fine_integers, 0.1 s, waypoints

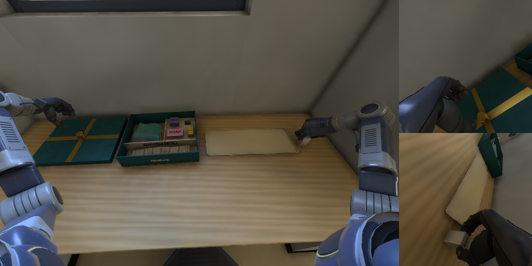R 535 -517 891, 38 -23 -89, 22 96 -16, 27, tips 15 24 124, 24 66 125, 6 66 125, -9 40 59, -21 40 54. L 598 517 994, 13 0 -99, -99 1 -13, 50, tips 15 -14 124, 21 -79 125, 4 -79 125, -13 -79 122, -27 -82 109. Base. Camera 113 -4 1415, 67 -4 -74, -5 -100 0
53458,-51670,89099,2621,26960,-2812,2688,1483,2420,12409,2392,6622,12534,637,6595,12524,-943,4004,5925,-2118,3977,5372,59774,51730,99368,-21380,21655,-1410,4977,1483,-1446,12417,2117,-7935,12513,415,-7911,12547,-1276,-7933,12190,-2738,-8161,10899,0,0,0

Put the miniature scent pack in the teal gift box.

53665,-50821,92939,2745,27038,-2740,1215,1518,3177,12246,2283,6217,12453,626,6299,12428,-950,4012,5815,-2123,4076,5243,59765,51748,99365,-21387,21659,-1423,5005,1490,-1432,12418,2113,-7941,12510,419,-7961,12464,-1273,-7951,12192,-2732,-8180,10896,-69,27,2
